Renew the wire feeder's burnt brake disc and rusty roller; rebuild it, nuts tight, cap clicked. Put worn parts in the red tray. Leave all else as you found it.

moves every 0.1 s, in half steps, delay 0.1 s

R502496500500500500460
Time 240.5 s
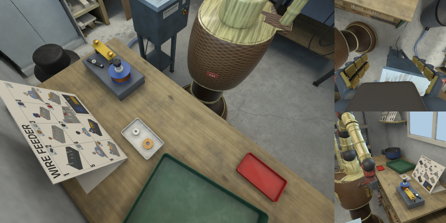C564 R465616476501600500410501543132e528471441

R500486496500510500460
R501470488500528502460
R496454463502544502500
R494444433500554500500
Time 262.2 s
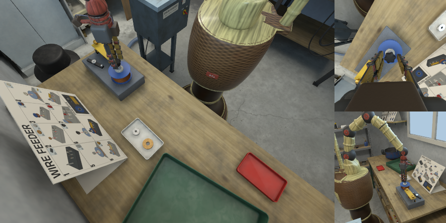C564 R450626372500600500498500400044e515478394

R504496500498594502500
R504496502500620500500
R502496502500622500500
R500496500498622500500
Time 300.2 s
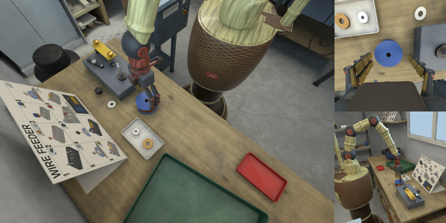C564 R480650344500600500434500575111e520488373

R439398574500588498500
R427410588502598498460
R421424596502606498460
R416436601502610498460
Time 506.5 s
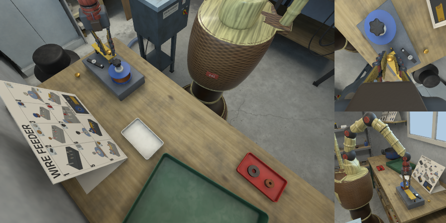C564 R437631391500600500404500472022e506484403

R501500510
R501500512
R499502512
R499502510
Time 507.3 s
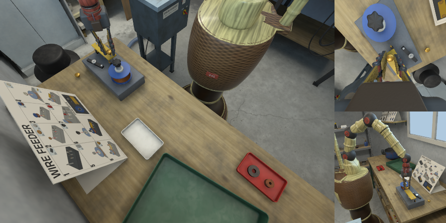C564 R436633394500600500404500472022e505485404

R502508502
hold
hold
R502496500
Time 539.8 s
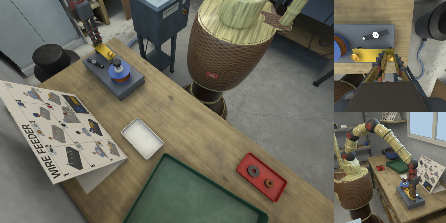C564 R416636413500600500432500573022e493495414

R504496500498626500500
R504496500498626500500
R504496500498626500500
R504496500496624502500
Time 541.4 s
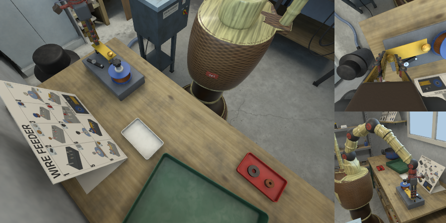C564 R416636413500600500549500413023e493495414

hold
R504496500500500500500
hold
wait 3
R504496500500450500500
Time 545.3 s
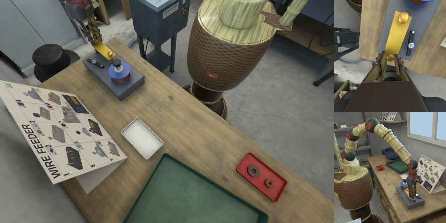C564 R416636413499600500459499409023e493495414

R502496500500550500500
R502496500498600500500
R502496500498626500500
R502496500498628500500
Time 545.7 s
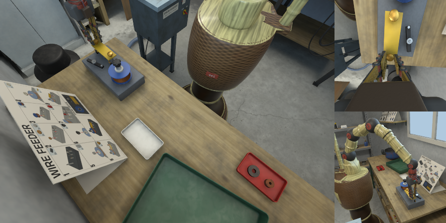C564 R416636413499600500432500427022e493495414

R502496500498628500500
R502496500498628500500
R502496500498628500500
R502496500498628502500
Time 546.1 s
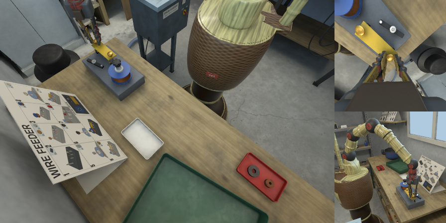C564 R416636413500600500400500506022e493495414

R502496500498628502500
R502496500498630502500
R502496500498630502500
R502496500498628502500
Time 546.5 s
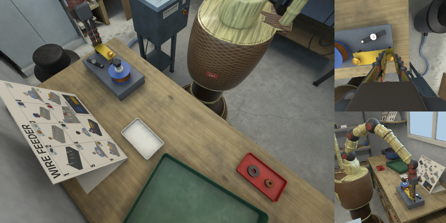C564 R416636414500600500443500582022e493495414

R502496500498628502500
R502496500498628502500
R502496500498628502500
R502496500498628502500
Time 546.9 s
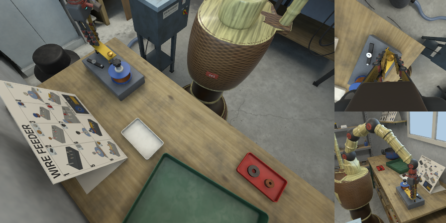C564 R416636413500600501528499596022e493495414

R502496500498628502500
R502496500498628502500
R502496500498628502500
R502496500498630502500
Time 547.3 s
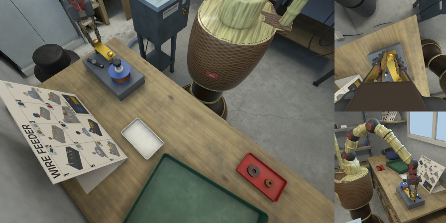C564 R416636413501600500592499539022e493495414

R502496500498630502500
R502496500500628502500
R502496500500628502500
R502496500500620502511
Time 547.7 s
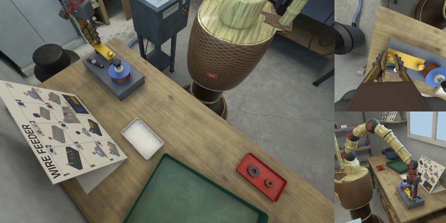C564 R416636413501600500588499452022e493495414

R502496500500582502500
R502496500500540502500
hold
R504496500500504500500
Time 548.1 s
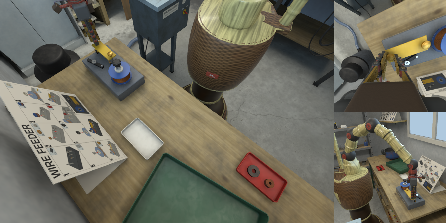C564 R416636413500600499545500411024e493495414

hold
hold
R502496502
hold
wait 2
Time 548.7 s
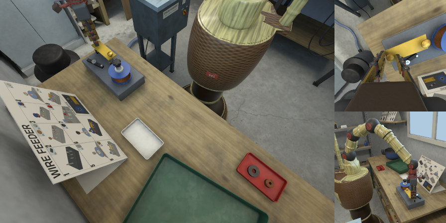C564 R416636413500600500544500410034e493495414

R504496500500450500500
R504496500502400500500
R502496500502374502500
R502498500500372502500
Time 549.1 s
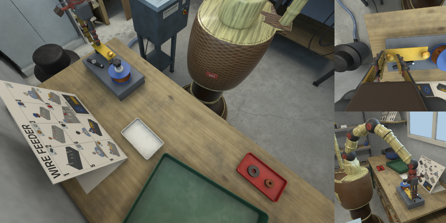C564 R416636413500600500577500437033e493495414

R504496502500372500500
R504496502502372500500
R502496502502372500500
R502496500502372500500
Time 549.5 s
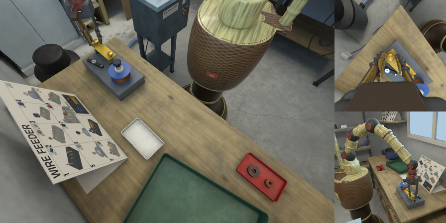C564 R416636413499600500598501521033e493495414

R502496502502372500500
R502496500500372500500
R502496502500372500500
R502496502502372500500
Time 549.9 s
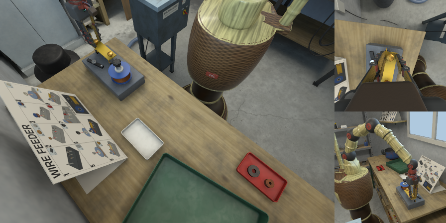C564 R416636413500600499545501589033e493495414

R502496502502372500500
R504496498502372500500
R502496500502372500500
R502496500502372500500
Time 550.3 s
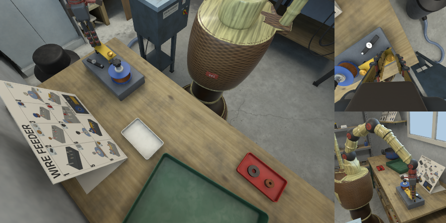C564 R416636413500600500459500591033e493495414

R502496500500372500500
R502496500500372500500
R504498500502372500500
R502496500502372500500
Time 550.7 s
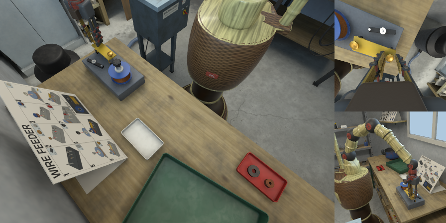C564 R416636413500600499403500525033e493495414

R504496500502372500500
R502496500500372500500
R504498500500372500500
R502496500500378500480
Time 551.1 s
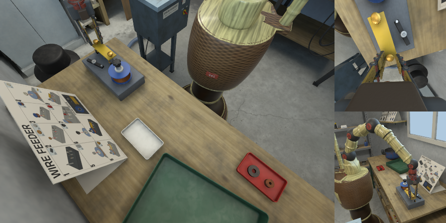C564 R416636413500600500420500440033e493495414

R504496502502416500500
R502496500500460502500
R504496500500488502500
hold
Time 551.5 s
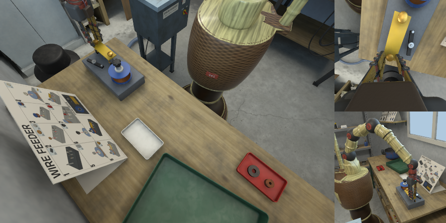C564 R416636413500600500458500409033e493495414

R502496502500500500500
hold
hold
hold
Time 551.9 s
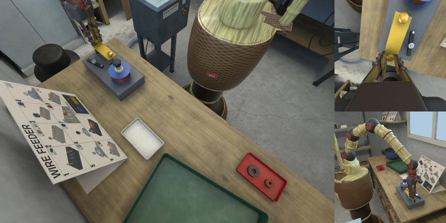C564 R416636413500600500459500409023e493495414

hold
R502496500500550500500
R502496500500600500500
R502496500498626500500
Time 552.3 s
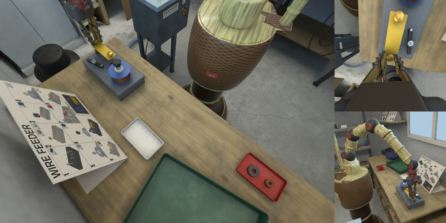C564 R416636413500600500440500420022e493495414

R502496500498626500500
R502496502498628500500
R502496502498628502500
R502496502498628502500
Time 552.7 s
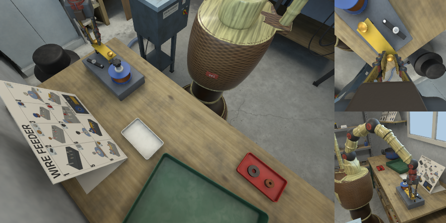C564 R416636413500600500400500495022e493495414

R502496502498628502500
R502496502498630502500
R502496502500630500500
R502496500500628500500
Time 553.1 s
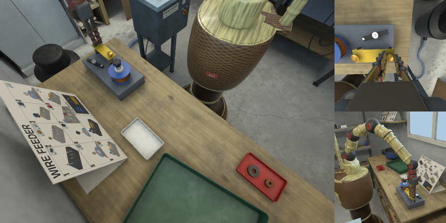C564 R416636413500600500434500575022e493495414

R504496500498628500500
R504496500498628502500
R504496500498628502500
R504496500498628502500
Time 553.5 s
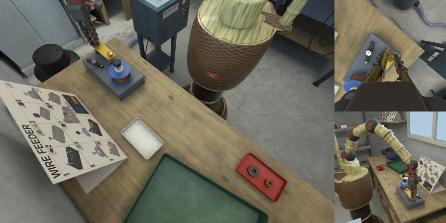C564 R416636413500600500517500599022e493495414

R504496500498628500500
R504496500498628502500
R502496500498628502500
R502496500498628502500
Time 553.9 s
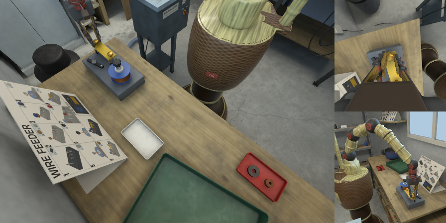C564 R416636413500600501587500549022e493495414

R502496500498630502500
R502496500498630502500
R502496500498628502500
R502496500498628502500
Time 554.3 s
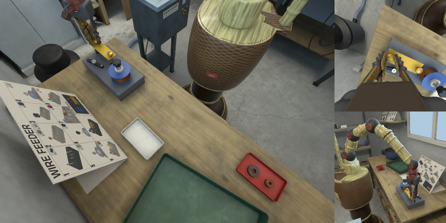C564 R416636413501600500596499472022e493495414

R502496500500620502511
R502496500500584502500
R502496500500540502500
R502496500500512502500
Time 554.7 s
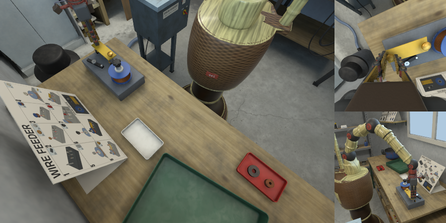C564 R416636413500600500549500413022e493495414

hold
hold
hold
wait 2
R502496500500450500500
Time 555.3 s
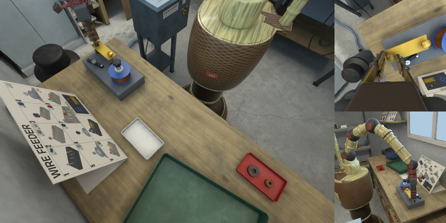C564 R416636413500600500544500410033e493495414

R502496500500402500500
R502496500502374500500
R504496502502372500500
R504496502502372500500
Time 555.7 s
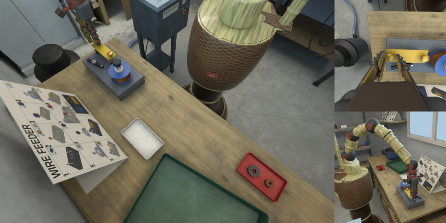C564 R416636413500600500584500446033e493495414

R504496502500372500500
R502496500500372500500
R502496502500372500500
R502496502502372500500
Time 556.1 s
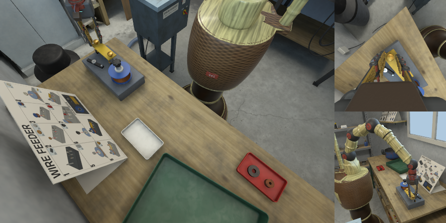C564 R416636413500600500595501531033e493495414

R502496502502372500500
R502496500502372500500
R502496500502372500500
R504498500502372500500
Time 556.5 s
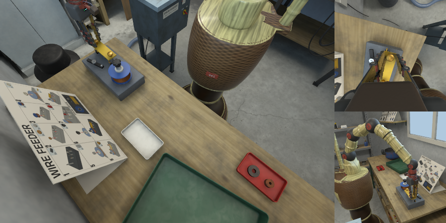C564 R416636413500600500535500594033e493495414

R504496500500372500500
R502496500500372500500
R500496502502372500500
R502498500502372500500
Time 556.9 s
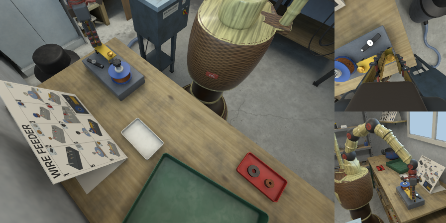C564 R416636413500600499449500586033e493495414

R502496500502372500500
R504496500500372500500
R504496500500372500500
R504496500502372500500
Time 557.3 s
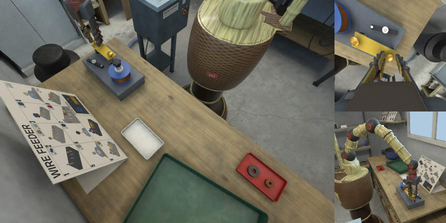C564 R416636413500600500401500514033e493495414

R502496500502372500500
R502496500500372500500
R502496500500378500480
R504496502500416502500
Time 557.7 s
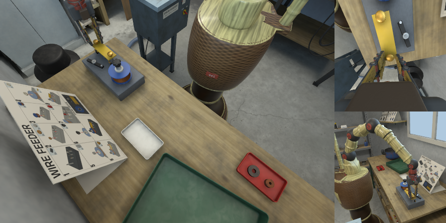C564 R416636413500600500427500432033e493495414

R504496500500460502500
R504496500500488500500
R502496500
hold
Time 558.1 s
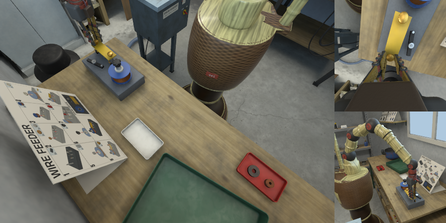C564 R416636413500600500459500409024e493495414

hold
hold
hold
R502496500500548500500
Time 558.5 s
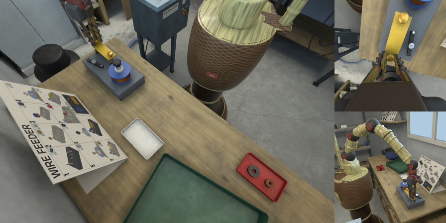C564 R416636413500600500459500409022e493495414

R502496500500594500500
R502496500498620502500
R502496500498620502500
R502496502498622502500
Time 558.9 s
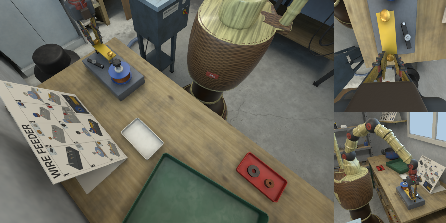C564 R416636413500600500419500441022e493495414

R502496502498622500500
R502496502498622500500
R502496502498620502500
R502496500498620502500
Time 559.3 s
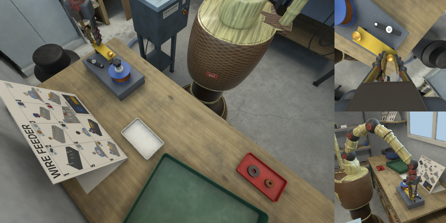C564 R416636413500600500402500521022e493495414

R502496500498622500500
R502496500500622500500
R502496500498620500500
R502496500498620500500
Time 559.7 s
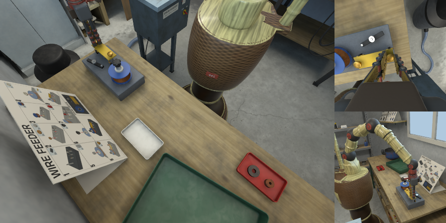C564 R416636413500600500451500587022e493495414

R504496500498622502500
R504496500498622502500
R504496500498622502500
R502496500498620500500
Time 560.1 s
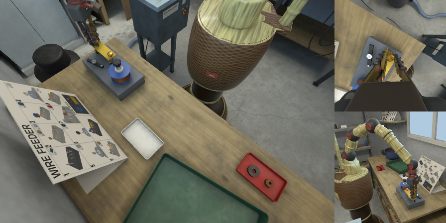C564 R416636413500600500533500595022e493495414

R502496500498618502500
R502496500498604502500
R502496500498588502500
R502496500498572502500
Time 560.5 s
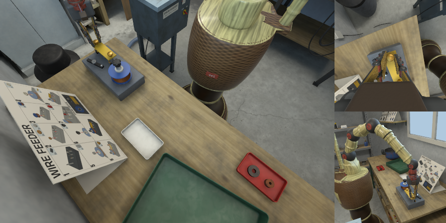C564 R416636413500600501590499543022e493495414

R502496500498562502500
R502496500498552502500
R502496500500542502500
R502496500500526500500
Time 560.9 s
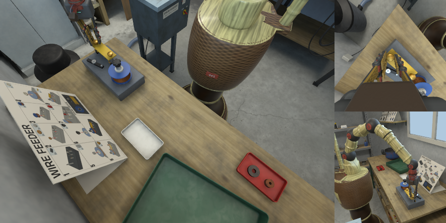C564 R416636413500600500600500500022e493495414

hold
hold
R502496502500502502513
hold
hold
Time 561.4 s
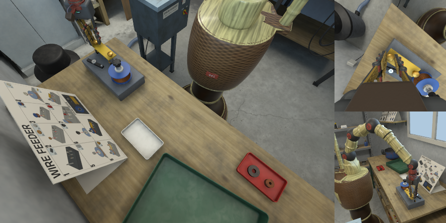C564 R416636413500600500599500489022e493495414

hold
hold
hold
hold
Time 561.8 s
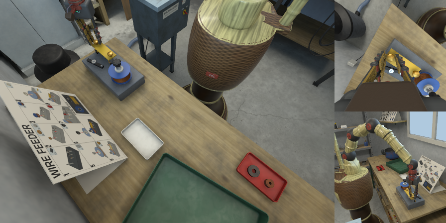C564 R416636414500600500599500489034e493495414

hold
hold
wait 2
R504476500
R506456501500502500540
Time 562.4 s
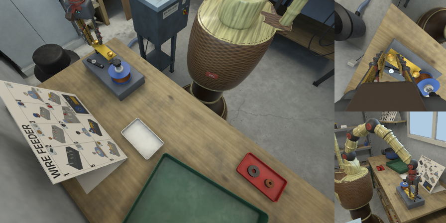C564 R416636413500600500599500489035e493495414

R520434500500512500540
R542426501500522498540
R566408502500532500540
R584398504498538500540
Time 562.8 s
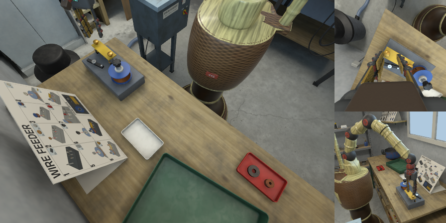C564 R421624413500600500598500479045e500487414

R596392503498542500540
R598396503498546498540
R592410503500546498540
R584432502500542496540
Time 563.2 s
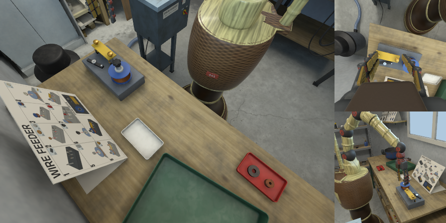C564 R439603414498600499587501451080e520470414

R564470501500536496536
R542498501498530496500
R520510502498518498500
hold
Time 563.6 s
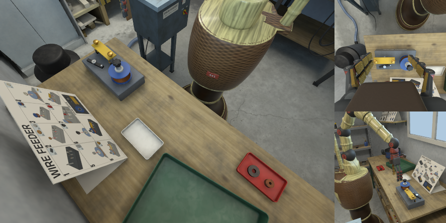C564 R451598414500600500573500431115e533464414

R504498500
hold
R506496501
hold
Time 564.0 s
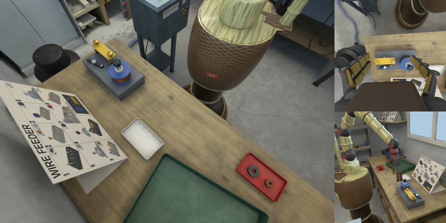C564 R451599414500600499572500431120e533464414

hold
R504498502
hold
hold
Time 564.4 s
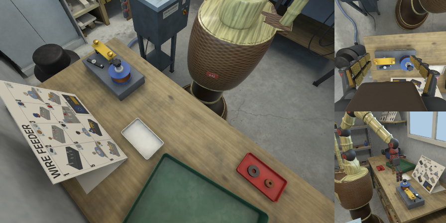C564 R451599414500600499572500431120e533464415

R504496500
hold
hold
hold
